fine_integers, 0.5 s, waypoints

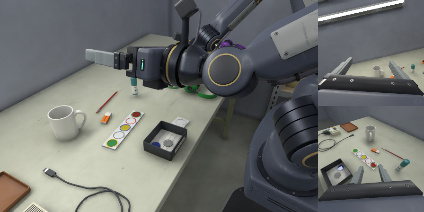R 518 91 892, 47 65 -60, 85 -52 10, 45. L 407 362 1107, 100 7 -7, 4 -96 -29, 110. Camera 89 635 1269, 51 -64 -57, -79 -61 -2
51809,9098,89242,-21761,-12981,-11571,4451,40683,36168,110709,-21225,2445,-19557,11000

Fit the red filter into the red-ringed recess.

56013,14684,80042,-24880,-12176,-7797,4451,40699,36159,110711,-21208,2463,-19574,11000
